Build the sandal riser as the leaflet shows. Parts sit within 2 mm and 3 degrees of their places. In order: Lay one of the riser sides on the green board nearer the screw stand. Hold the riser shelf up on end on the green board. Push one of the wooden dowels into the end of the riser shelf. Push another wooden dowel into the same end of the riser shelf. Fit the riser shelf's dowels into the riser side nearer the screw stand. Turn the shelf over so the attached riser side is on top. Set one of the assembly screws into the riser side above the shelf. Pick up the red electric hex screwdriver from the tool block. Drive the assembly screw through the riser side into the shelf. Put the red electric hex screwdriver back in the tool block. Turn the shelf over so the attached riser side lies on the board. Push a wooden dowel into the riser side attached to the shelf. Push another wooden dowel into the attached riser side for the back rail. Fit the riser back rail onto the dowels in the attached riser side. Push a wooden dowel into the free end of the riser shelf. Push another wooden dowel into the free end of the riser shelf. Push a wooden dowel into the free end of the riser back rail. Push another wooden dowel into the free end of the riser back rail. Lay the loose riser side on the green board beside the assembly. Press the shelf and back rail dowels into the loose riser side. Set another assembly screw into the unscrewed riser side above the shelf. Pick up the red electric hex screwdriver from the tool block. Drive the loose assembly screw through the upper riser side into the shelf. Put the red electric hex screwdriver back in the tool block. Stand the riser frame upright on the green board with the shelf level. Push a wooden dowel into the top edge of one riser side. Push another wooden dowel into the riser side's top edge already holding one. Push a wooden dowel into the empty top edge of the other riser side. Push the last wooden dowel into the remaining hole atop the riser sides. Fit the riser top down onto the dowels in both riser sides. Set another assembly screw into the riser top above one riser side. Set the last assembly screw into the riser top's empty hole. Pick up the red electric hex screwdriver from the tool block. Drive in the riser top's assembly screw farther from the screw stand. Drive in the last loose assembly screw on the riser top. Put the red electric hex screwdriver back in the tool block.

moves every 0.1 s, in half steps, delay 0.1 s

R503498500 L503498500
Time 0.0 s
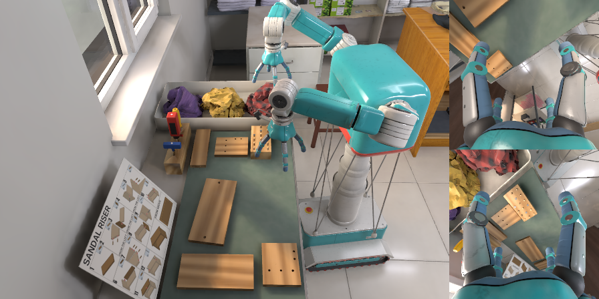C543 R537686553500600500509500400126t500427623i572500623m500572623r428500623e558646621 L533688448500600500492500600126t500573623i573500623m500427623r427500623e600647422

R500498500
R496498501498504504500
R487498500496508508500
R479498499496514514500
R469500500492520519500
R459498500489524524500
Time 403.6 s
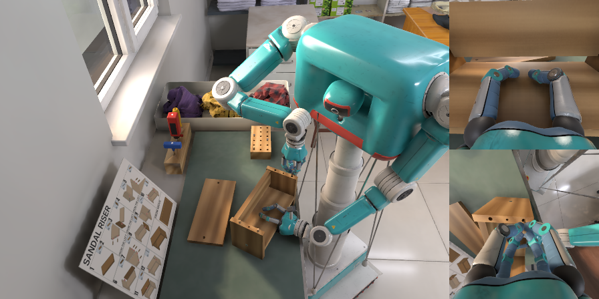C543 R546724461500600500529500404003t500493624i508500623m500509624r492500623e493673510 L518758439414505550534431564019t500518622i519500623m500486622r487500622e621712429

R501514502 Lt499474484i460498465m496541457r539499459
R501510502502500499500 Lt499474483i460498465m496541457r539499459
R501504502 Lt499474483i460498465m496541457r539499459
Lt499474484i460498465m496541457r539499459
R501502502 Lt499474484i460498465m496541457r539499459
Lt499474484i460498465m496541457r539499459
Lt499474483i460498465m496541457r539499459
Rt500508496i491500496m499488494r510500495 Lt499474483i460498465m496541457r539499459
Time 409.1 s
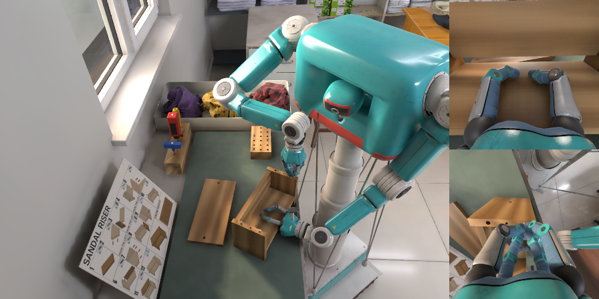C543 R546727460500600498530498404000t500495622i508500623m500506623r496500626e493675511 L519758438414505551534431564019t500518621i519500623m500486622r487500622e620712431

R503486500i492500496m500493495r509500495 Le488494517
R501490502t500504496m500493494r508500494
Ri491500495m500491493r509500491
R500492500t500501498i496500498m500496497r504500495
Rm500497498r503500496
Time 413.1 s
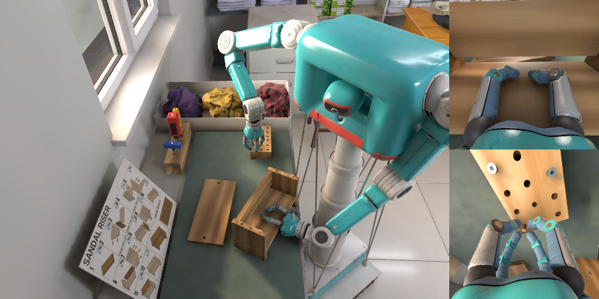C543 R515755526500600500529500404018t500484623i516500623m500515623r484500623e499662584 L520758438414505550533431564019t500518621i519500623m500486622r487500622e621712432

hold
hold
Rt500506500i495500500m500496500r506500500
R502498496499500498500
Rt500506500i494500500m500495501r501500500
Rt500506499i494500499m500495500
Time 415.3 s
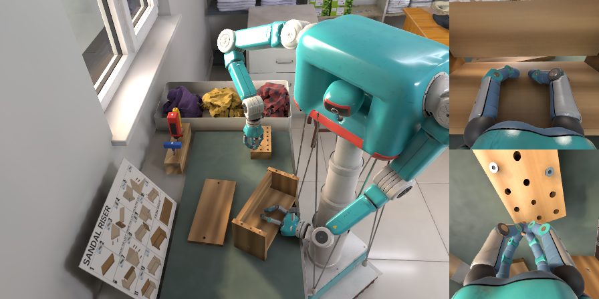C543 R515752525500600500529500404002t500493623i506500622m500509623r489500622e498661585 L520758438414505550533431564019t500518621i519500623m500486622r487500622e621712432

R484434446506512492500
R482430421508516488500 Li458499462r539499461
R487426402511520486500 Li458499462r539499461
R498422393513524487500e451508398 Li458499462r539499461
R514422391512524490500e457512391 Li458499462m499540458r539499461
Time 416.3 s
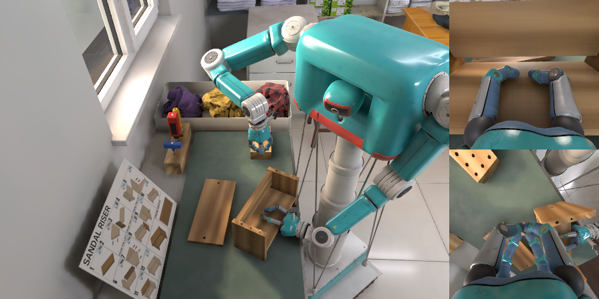C543 R523718481510599507498508400002t500493623i506500622m500509623r489500622e483663544 L520758438414505550534431564019t500518621i519500623m500486622r487500622e621712432

R553514436488510517500m499489494 Li458499462m499540458r539499461
R534526459490506513500m499489494 Li458499461m499540458r539499460
R516524482t500506497i496500499m499490495r508500496 Li458499461m499540458r539499460
R506514495i497500498m499490495 Li458499461m499540458r539499460
Rm499490495 Li458499462r539499461
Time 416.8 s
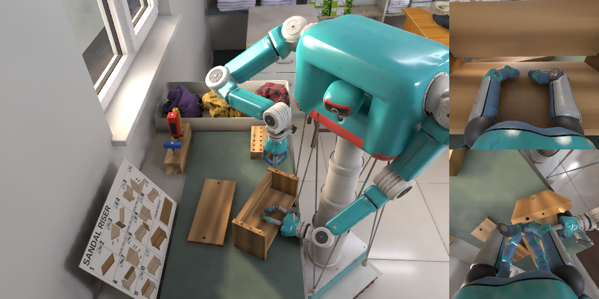C543 R532723469500600500491500400003t500493623i507500623m500509623r489500622e487671526 L520758438414505550533431564019t500518621i519500623m500486622r487500622e621712432

Rm499490494 Li458499462r539499461
Rm499490494 Li458499461m499540458r539499460
Li458499461m499540458r539499460
R504496499 Li458499461m499540458r539499460
R507498496 Li458499461m499540458r539499460
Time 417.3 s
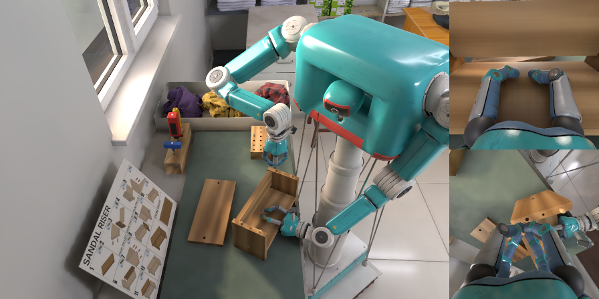C543 R532723469500600500491500400003t500493623i507500622m500509623r489500622e487671526 L520758438414505550533431564019t500518621i519500623m500486622r487500622e621712432

R508498494 Li458499461m499540458r539499460
R508496494 Li458498461m499540458r539499460
R509494495498502501500 Li458498461m499540458r539499460
Li458498461m499540458r539499460
R504496499 Li458498461m499540458r539499460
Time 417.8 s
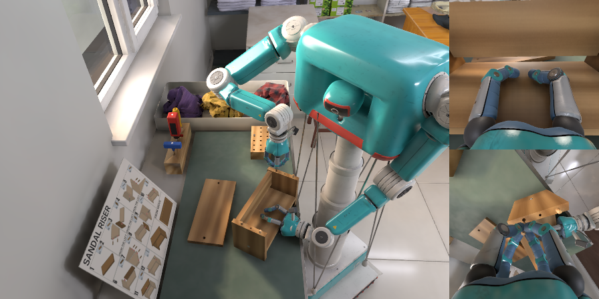C543 R533723468500600499490499400003t500493623i507500622m500509623r489500622e488672525 L520758438414505550533431564019t500518621i519500623m500486622r487500622e621712432

Li458498461m499540458r539499460
Li458498461m499540458r539498460
R502498499m499490494r509500495 Li458498461m499540458r539498460
R502500499503500500500m499490494 Li458498461m499540458r539498460
R503504500m499490494 Li458498461m499540458r539498460
R504506499m499490495 Li458498462m499540458r539498461
R504508499 Li458498462m499540458r539498461
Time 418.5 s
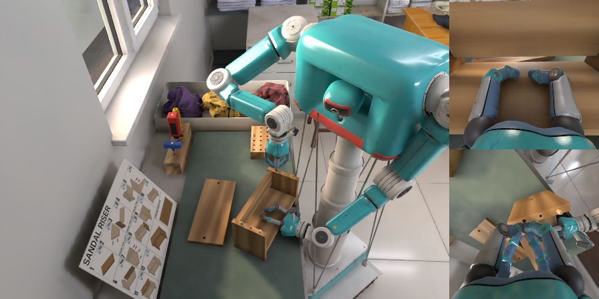C543 R533725468500600500490500400003t500493623i507500622m500509623r490500622e488672525 L520758438414505550534431564019t500518621i519500623m500486622r487500622e621712432

R503510500 Lt500472481i458498462m499540458r539498461
R503508500 Li458498462m499540458r539498461
R503504500 Li458498462m499540458r539498461
Rt500507496i495500498m499489494 Li458498462m499540458r539498461
Rt500508495i493500497m499487493r510500495 Li458498462m499540458r539498461
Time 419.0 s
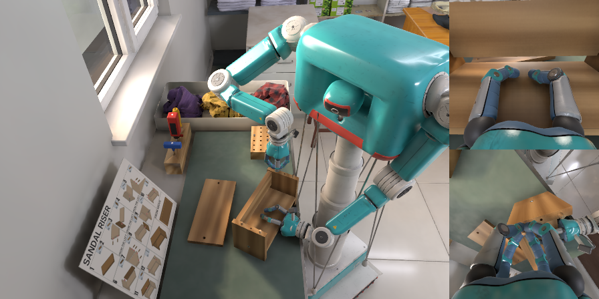C543 R533727468500600500491500400003t500493623i507500622m500509623r490500622e489674525 L520758437414505550533431564019t500518621i519500623m500486622r487500622e621712432

Rt500509494i492500496m499486492r511500494 Li458498462m499540458r539498461
Rm499486492 Li458498462m499540458r539498461
Rt500509495m499486492 Li458498462m499540458r539498461
Rt500504498i496500498m500493496r506500497 Li458498462m499540458r539498461
Rt500500501i500500501m500500501r501500500 Li458498462m499540458r539498461
R500498497t500499500i502500500m500502500r499500500 Li458498462m499540458r539498461
Rt500497500i503500500m500503500r497500500 Li458498462m499541458r539498461
Li458498462m499541458r539498461
Li458498462m499541458r539498461
Ri501500500r501500500 Li458498462m499541458r539498461
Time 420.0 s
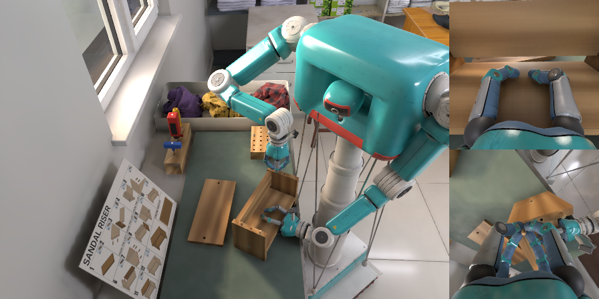C543 R533727468500600500490500400009t500490623i510500623m500512623r487500622e489674525 L520758437414505550533431564019t500518621i519500623m500486622r487500622e621712432

Rt500498500i502500500 Li458498462m499541458r539498461
R503492500i502500500m500501500r501500501 Li458498462m499541458r539498461
R503486500t500498500i502500500r500500501 Li458498462m499541458r539498461
R502480499i502500501r499500501 Li458498462m499541458r539498461
R502478499 Li458498462m499541458r539498461
R503478497 Li458498462m499541458r539498461
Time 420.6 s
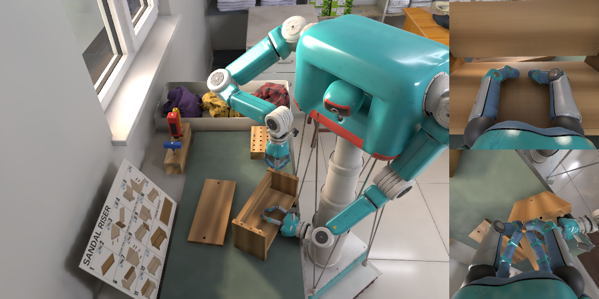C543 R533725468500600500490500400012t500487623i512500623m500513623r488500623e488673525 L520758437414505550533431564019t500518621i519500623m500486622r487500622e621712432

R503482497 Li458498462m499541458r539498461
R503486497 Li458498462m499541458r539498461
Li458498462m499541458r539498461
R503494500 Li458498462m499541458r539498461
Li458498462m499541458r539498461
Li458498462m499541458r539498461
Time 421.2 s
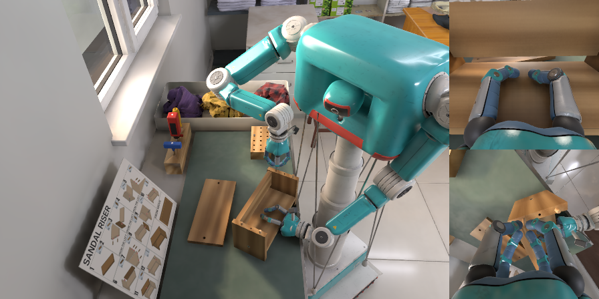C543 R533723468500600500491500400012t500487623i513500623m500513623r488500623e488672524 L520758437414505550533431564019t500518621i519500623m500486622r487500622e621712432

Rt500504500i494500500m500496500r504500500 Li458498462m499541458r539498461
Li458498462m499541458r539498460
Rt500504500m500495500r505500500 Li458498462m499541458r539498460
Rt500504500i494500499m500495500r505500500 Li458498462m499541458r539498460
Rt500504500i494500499m500495500r505500500 Li458498461m499541457r539498460
Rt500505500m500494500r506500500 Li458498461m499541457r539498460
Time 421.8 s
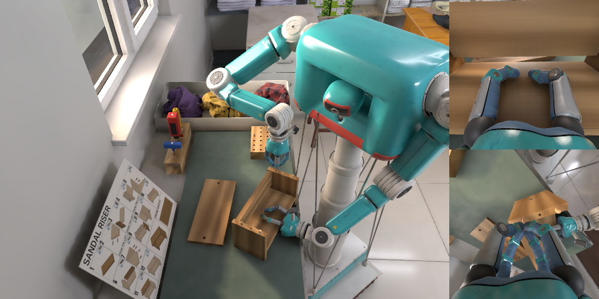C543 R533723468500600500491500400004t500491623i508500624m500509623r491500623e488672524 L520758438414505550533431564019t500518621i519500623m500486622r487500622e621712432

Rt500503500i497500499m500496499r503500499 Lt500473481i458498461m499541457r539498460
R502498499t500506497i491500495m500492495r508500495 Li458498461m499541457r539498460
R503506500i490500495m500491495r509500495 Li458498461m499541457r539498460
R503516500t500506497 Li458498461m499541457r539498460
R504528502t500506497 Li458498461m499541457r539498460
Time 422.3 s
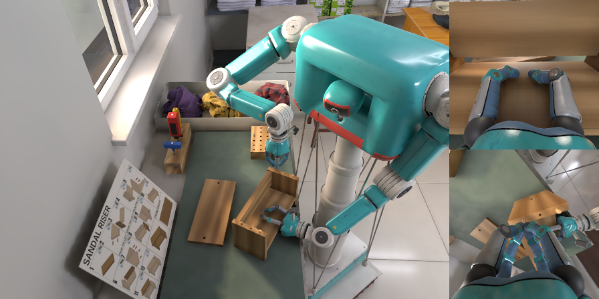C543 R533723468500600500490500400001t500493624i507500624m500507624r493500624e488672525 L520758438414505550533431564019t500518621i519500623m500486622r487500622e621712432

R504540505t500508496i488500494m500489494r512500494 Li459498461m499541457r539498460
R502546506i487500493 Li458498461m499541457r539498460
R501544507m500488494 Li459498461m499541457r539498460
R501536507 Li459498461m499541457r539498460
R500494500500500500500 L500496500500500500500i459498461m499541457r539498460
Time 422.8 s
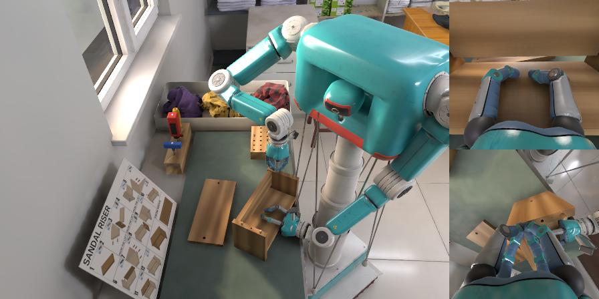C543 R533729468499600499491499400000t500494624i506500624m500507624r493500624e489675526 L520758438414505550533431564019t500518621i519500623m500486622r487500622e621711431

Li459498461m499541457r539498460
Ri488500494m500489495 Li459498461m499541457r539498460
Rt500507496i488500493m500489494r511500494 Li459498461m499541457r539498460
Rt500507496m500489494 Li459498461m499541457r539498460
Rt500505497i489500494m500491495r510500495 Li459498461m499541457r539498460
R501496502t500500498i496500496m500497496r503500496 Li459498461m499541457r539498460
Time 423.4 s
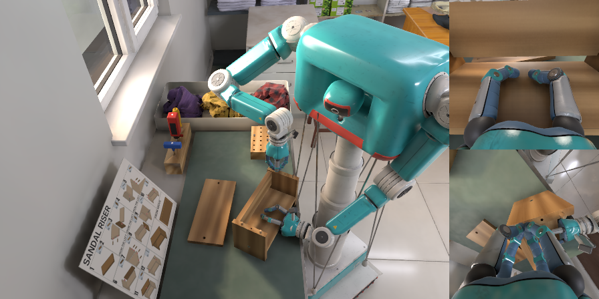C543 R533728468500600499491499400000t500494623i507500625m500506624r493500624e489674526 L520758437414505550533431564019t500518621i519500623m500486622r487500622e621712432

R501490502t500493499i505500498m500506498r495500498 Li459498461m499541457r539498460
R502484499t500491500i509500499m500509499r491500499 Li459498461m499541457r539498460
R502480499 Li459498461m499541457r539498460
R502480499 Li459498461m499541457r539498460
R502486499i503500500 Li459498461m499541457r539498460
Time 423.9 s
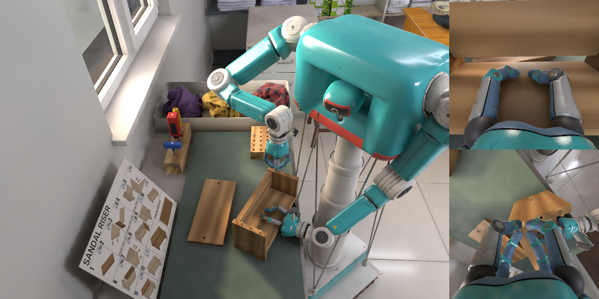C543 R533725468500600499491499400015t500485623i514500623m500514623r486500623e488673526 L520758437414505550533431564019t500518621i519500623m500486622r487500622e621712432

Rr499500500 Lt500473482i459498462m499541457r539498460
Li459498462m499541457r539498460
Li459498462m499541457r539498460
Li459498462m499541457r539498460
R501494502t500493500i507500500m500507500r493500500 L501498502t500484491i472498482m499528480r526498481
R501486502t500484500i515500500m500515500r484500500 L501496502t500498499i497500499m500503499r503500499
R498472501t500477500i523500500m500523500r477500500 L504496499t500501500i501500500m500499500r499500500
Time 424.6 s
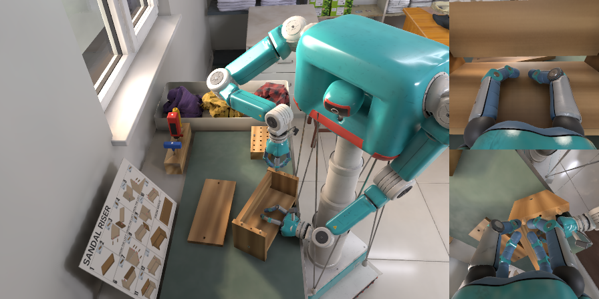C543 R533724468500600499491499400020t500483624i517500623m500517623r484500623e488672525 L520758437414505550533431564019t500518622i519500623m500486622r487500622e621712432

R490458500502502499500t500474499i527500500m500527500r473500500 L509494495t500502500i503500500m500498500r498500500
R470452498503502497500t500473499i529500500m500529500r471500500 L521492488t500503500i504500500m500497500r497500500
R444456494505504496500t500472500i530500500m500530500r470500500 L542490476t500505500i505500500m500493499r493500499
R418472492503506495500t500474500i528500500m500528500r472500500 L559490468t500505501m500492499r492500499
R399494490503506495500r481500499 L568488463t500502501m500493498r493500499
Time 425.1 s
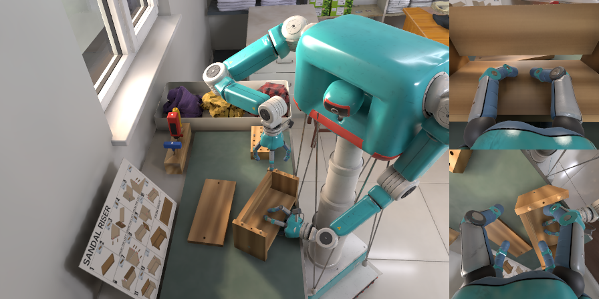C543 R526714468501600501489501401093t500446624i552500624m500552624r447500624e484666527 L524757435414505550533431564030t500523622i523500623m500479624r479500623e625713432

R387516489505506496500t500491499i510500499m500510499 L568484463t500501501m500495499r495500500
R388536486503504497500 L563476467m500498499
R395552485502504499500 L550472472m500502499
R402564484501504502500 L533474483m500503499r503500499
R408574482500504503500 L516482492m500503500r503500500
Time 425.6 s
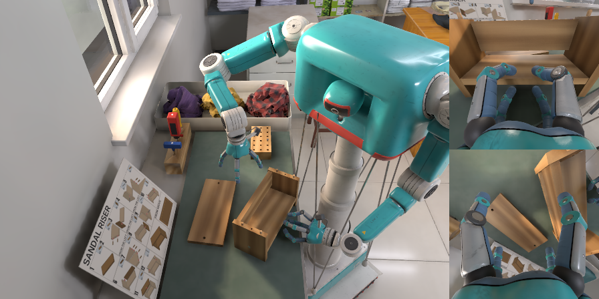C543 R498720464506600504484505401126t500428623i571500623m500571623r429500623e482662533 L540752425414505550533431564042t500526623i526500623m500471623r471500623e641714431

R415582479498504504500 L507490496m500503501r503500500
R428586479497504505500 Le497498505
R445588477496504508500
R461578480496504508500
R476556486
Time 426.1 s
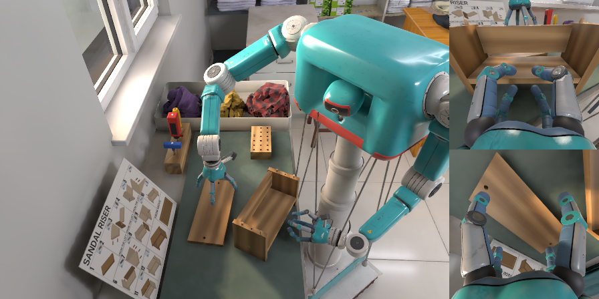C543 R476742458503600502480503402126t500428623i571500623m500571623r429500623e486669526 L543750424414505550533431564038t500526623i526500623m500474623r474500623e643713432

R487530490 L500498500
R496512495
R500500500498500501500
hold
hold
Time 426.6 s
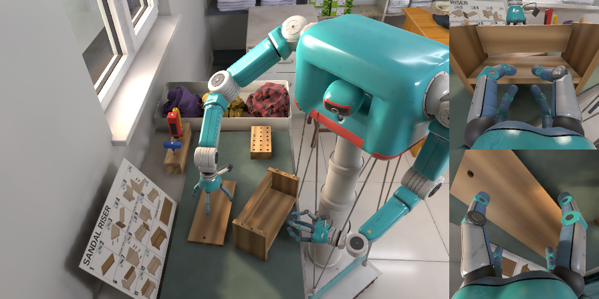C543 R473751456501600501480501402126t500428623i571500623m500571623r429500623e489673522 L542750424414505550533431564038t500526623i526500623m500474623r474500623e643713432

hold
hold
L500498500
hold
L502498499
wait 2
Rt500495498i507500497m500507497r494500498
Rt500484491i512500495m500518490r488500495
Rt500474483i511500495m500520489r489500495
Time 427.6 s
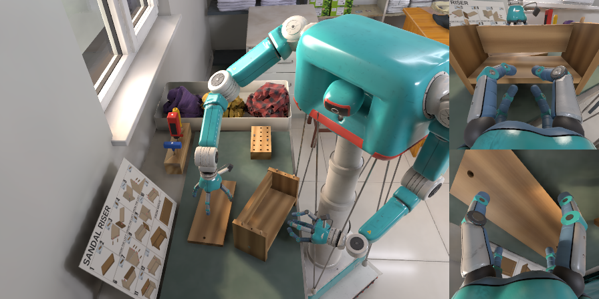C543 R473751456500600501480501402126t500427623i572500623m500572623r428500623e489673522 L542750424414505550533431564038t500526623i526500623m500474623r474500623e643713432

Rm500519487
Rt500488490m500513489
Rm500508493
hold
hold
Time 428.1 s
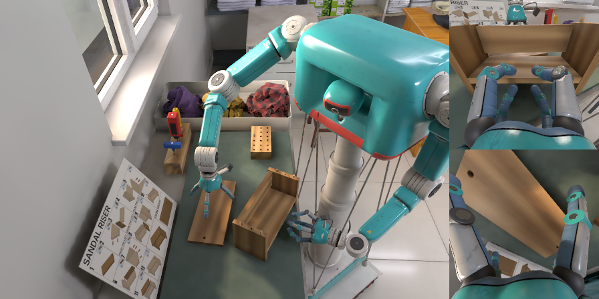C543 R473751456500600501480501402126t500402606i583500618m500596608r417500618e489673522 L542750424414505550533431564038t500526623i526500623m500474623r474500623e643713432

hold
R500506497
R501516494
R502528490498498501500 L500498500
R501538489498496501500
R501542492498496501500
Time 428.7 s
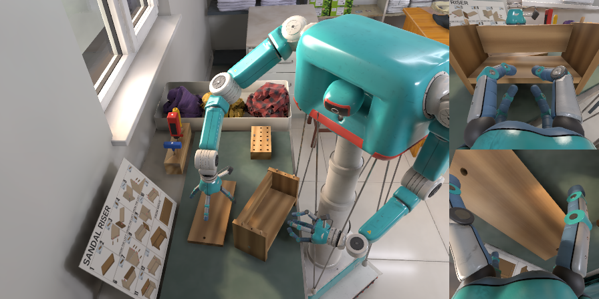C543 R473755454500600500480500402126t500402606i583500618m500598606r417500618e491675519 L542750424414505550533431564038t500526623i526500623m500474623r474500623e643713432

R501540494
R500534497
R500528500
R501518502
R501510502
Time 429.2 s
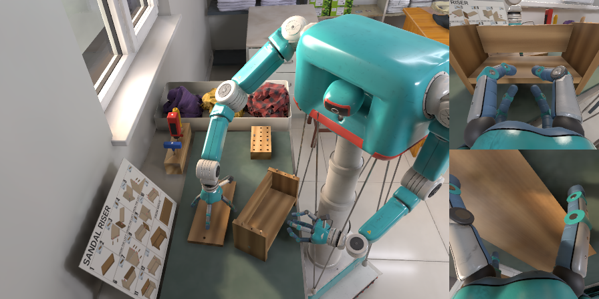C543 R472765453500600500482500402126t500402606i583500618m500598606r417500618e496679514 L542750424414505550533431564038t500526623i526500623m500474623r474500623e643713432

R500502500
hold
hold
hold
Ri489500505r511500505
Ri492500504r508500504
